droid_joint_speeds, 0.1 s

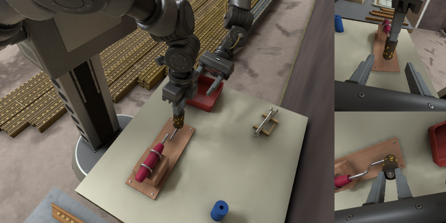R joints 123 -11 -128 103 -41 23 -162, 446 25 132, 0 0 -100, -8 100 0, 20. L joints 90 57 -123 117 0 24 -117, 444 140 130, 2 -94 -34, -100 -2 0, 60. Torso joints 714. Base. Camera 704 -339 682, -40 47 -79, 77 64 0

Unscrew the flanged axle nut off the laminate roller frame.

[-0.09, 0.08, 0.16, 0.02, -0.22, -0.07, 1.07, 0.82, 0.00, 0.00, 0.00, 0.01, 0.00, -0.01, 0.00, 0.45, 0.000, 0.000, 0.000, 0.00]
